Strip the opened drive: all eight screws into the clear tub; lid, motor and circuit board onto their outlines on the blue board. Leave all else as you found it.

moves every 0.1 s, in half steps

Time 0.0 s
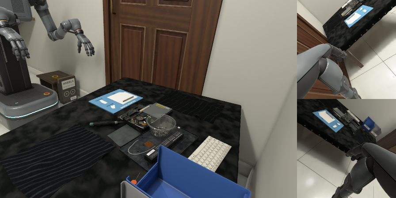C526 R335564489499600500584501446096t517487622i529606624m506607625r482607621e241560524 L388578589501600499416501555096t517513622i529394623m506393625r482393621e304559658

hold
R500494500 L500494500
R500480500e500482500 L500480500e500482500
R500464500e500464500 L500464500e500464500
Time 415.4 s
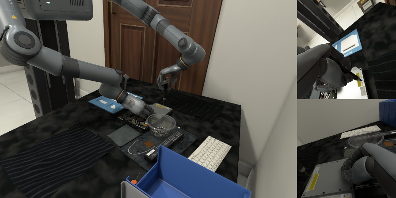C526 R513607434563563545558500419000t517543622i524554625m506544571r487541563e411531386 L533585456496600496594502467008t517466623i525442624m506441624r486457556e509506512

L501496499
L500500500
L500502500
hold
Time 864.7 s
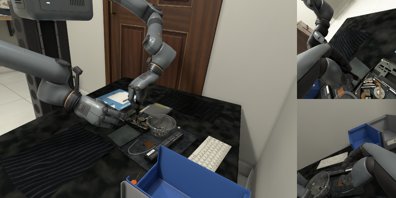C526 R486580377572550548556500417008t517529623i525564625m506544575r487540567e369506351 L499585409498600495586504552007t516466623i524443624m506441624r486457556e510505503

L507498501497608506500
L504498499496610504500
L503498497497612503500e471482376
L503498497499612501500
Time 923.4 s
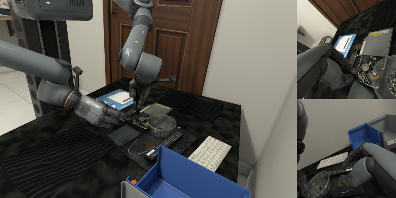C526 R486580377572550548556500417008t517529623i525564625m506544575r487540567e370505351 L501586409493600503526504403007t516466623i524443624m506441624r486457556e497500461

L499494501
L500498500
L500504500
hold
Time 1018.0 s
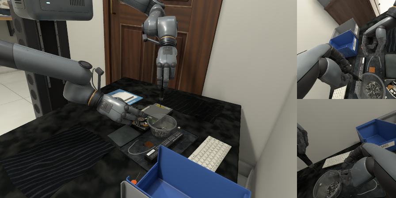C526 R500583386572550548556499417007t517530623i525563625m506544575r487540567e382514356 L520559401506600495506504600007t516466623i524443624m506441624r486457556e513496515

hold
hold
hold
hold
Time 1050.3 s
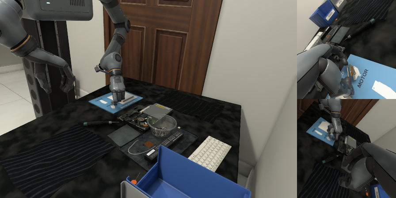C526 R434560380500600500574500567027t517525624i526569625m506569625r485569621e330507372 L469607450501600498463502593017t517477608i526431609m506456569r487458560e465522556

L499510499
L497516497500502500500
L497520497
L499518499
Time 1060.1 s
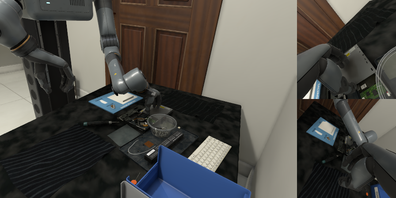C526 R434560380500600500574500567027t517525624i526569625m506569625r485569621e330507372 L516604434506599509442511419050t517486623i527420625m506420625r487459567e458542487

L496506493
L503506503
L509502511
L511500517
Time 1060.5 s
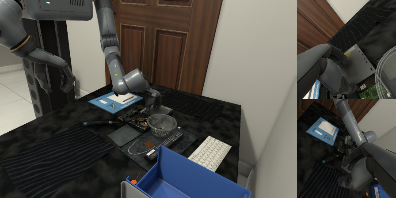C526 R434560380500600500574500567027t517525624i526569625m506569625r485569621e330507372 L517605435506599509442511419050t517487623i527420625m506420625r487459567e458542488

L513500518
L514500520
L511500520
L511500520
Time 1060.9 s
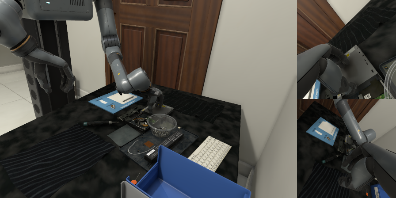C526 R434560380500600500574500567027t517525624i526569625m506569625r485569621e330507372 L520605439506599509442510419050t517487623i527420625m506420625r487459567e458542491

L511500517
L506496508
L500492500
L499488496
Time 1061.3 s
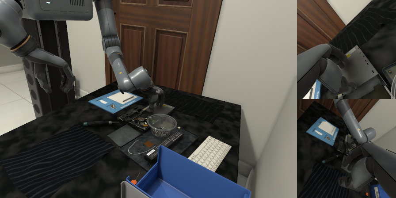C526 R434560380500600500574500567027t517525624i526569625m506569625r485569621e330507372 L521604441506599509442511419050t517487623i527420625m506420625r487459567e459543492

L499486496
hold
hold
hold
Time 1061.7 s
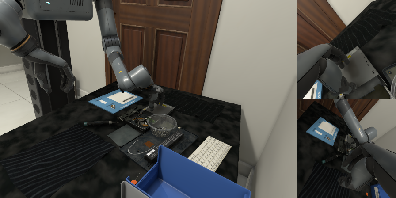C526 R434560380500600500574500567027t517525624i526569625m506569625r485569621e330507372 L521602440506599509442511419050t517487623i527420625m506420625r487459567e459543492

L504498507496500501500t500494500i499505500m500505500
L511498514490500504500t500490500i499510500
L521498530485500510500t500495500i500505500m500505500
L530496541480500514500t500497500i500505500m500505500e507504544
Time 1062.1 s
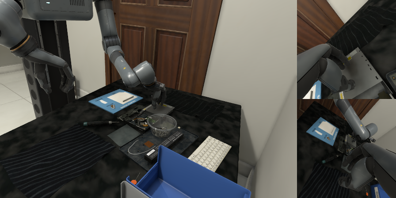C526 R434560380500600500574500567027t517525624i526569625m506569625r485569621e330507372 L524602445500600500442500419037t517480623i526427625m506425625r487459567e458543496

L534496545478500517500t500497500i500503500m500505500e515502554
L537496545476500516500e520498556
L536496546475500517500t500496499m500502499r500500499e515498551
L533496541475500517500t501487497i499507499m500507498r500500497e507498538
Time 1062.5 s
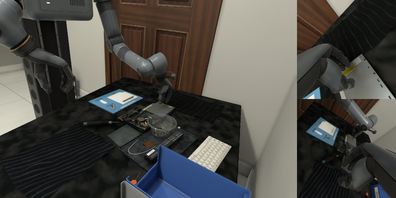C526 R434560380500600500574500567027t517525624i526569625m506569625r485569621e330507372 L532601454487598482443478421029t517476623i526430625m506430624r487459566e462543508

L526502534473500519500t500499500i500501500m500501500r500501500
L520508525473500519500t500493499i500504499m500504499r500500499
L516512521472500520500t499506502i500496501m500497501r500500502
L510512515470498519500m500497501r500500501
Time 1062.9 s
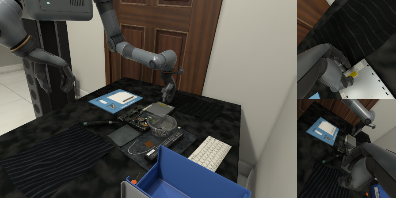C526 R434560380500600500574500567027t517525624i526569625m506569625r485569621e330507372 L535603459473589463449454428024t517472623i525432625m506432624r487460566e462543512

L507512510472498517500
L506512506475500517500i500499500
L504510504482500513500
L501506501489500509500
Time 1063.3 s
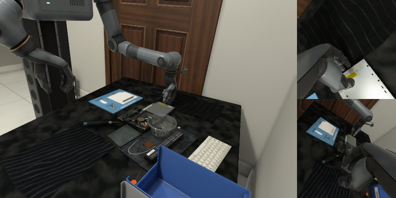C526 R434560380500600500574500567027t517525624i526569625m506569625r485569621e330507372 L536605459464579450455438436029t516476624i526430625m506430625r487460567e463543513

L500502500494500503500
hold
L499500501500500500500
hold
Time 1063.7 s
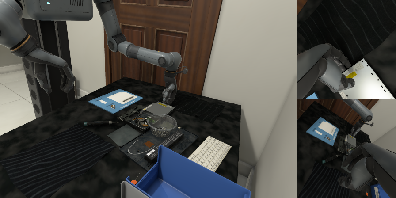C526 R434560380500600500574500567027t517525624i526569625m506569625r485569621e330507372 L536605459463577447456436438030t516476624i526430625m506430625r487460567e463543513

hold
L500504503
L499506504
L497508503500498500500
L496508499
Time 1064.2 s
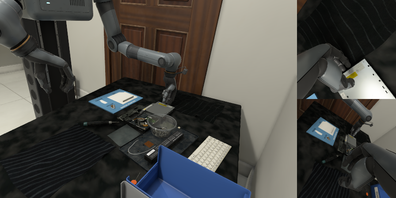C526 R434560380500600500574500567027t517525624i526569625m506569625r485569621e330507372 L536606460463577447456436437030t516476624i526430625m506430625r487460567e463543513

L493506493
L491502489
L493502487
L494502492
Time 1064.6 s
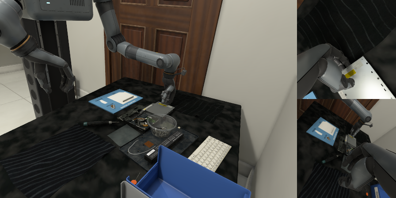C526 R434560380500600500574500567027t517525624i526569625m506569625r485569621e330507372 L534607458464577447456436437030t516476624i526430625m506430625r487460567e462543512

L497500494
hold
hold
hold
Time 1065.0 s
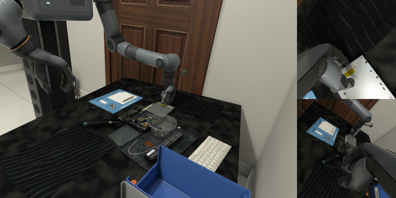C526 R434560380500600500574500567027t517525624i526569625m506569625r485569621e330507372 L534607457464577447456436437030t516476624i526430625m506430625r487460567e461543512

hold
hold
hold
hold
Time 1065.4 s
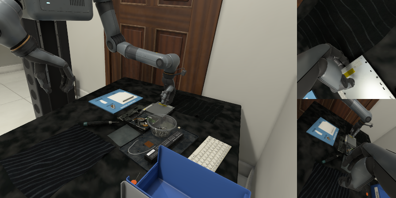C526 R434560380500600500574500567027t517525624i526569625m506569625r485569621e330507372 L534607457463577447456436437030t516476624i526430625m506430625r487460567e461543512

hold
hold
hold
L499500499t500494500i499506500m500505500
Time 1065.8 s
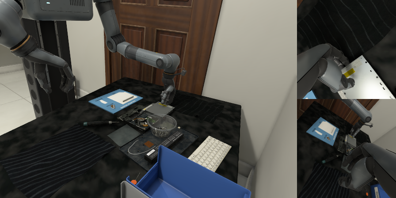C526 R434560380500600500574500567027t517525624i526569625m506569625r485569621e330507372 L534607457463577447456436437030t516476624i526430625m506430625r487460567e461543512

hold
L499498499t500494500i499506500m500505500
Lt500495500i499506500m500505500
L500496500t500495500i499506500m500505500
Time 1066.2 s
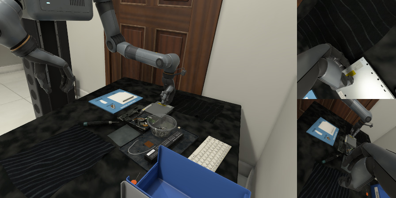C526 R434560380500600500574500567027t517525624i526569625m506569625r485569621e330507372 L533607457463577447456436437018t517470624i525436625m506435625r487460567e461543512

Lt500495500i499507500m500505500
L500496500t500495500i499507500m500505500
Lt500495500i499507500m500505500
L500496500t500494500i500505499m500505500
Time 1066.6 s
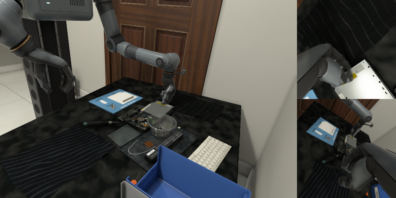C526 R434560380500600500574500567027t517525624i526569625m506569625r485569621e330507372 L533606457463577447456436437004t516464624i524444626m506443625r487460567e461543512

Lt500499500i500502499m500506500
Lt501491497i499508498m500504498
Lt503475489i499516494m500510494r500500498
Lt506462480i498523490m500515490r500500497
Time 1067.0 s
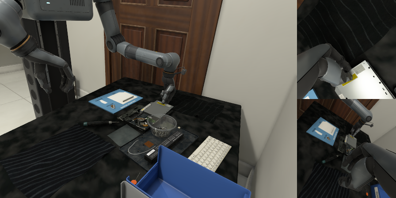C526 R434560380500600500574500567027t517525624i526569625m506569625r485569621e330507372 L533606457463577447456436437000t516461624i524446626m506446625r487460566e461543512

Lt507460477i498525487m500518488r500500497
Li498526487m500519488r500500497
L500500500500500500500t508463479r500500497
L501498501496500504500r500500497
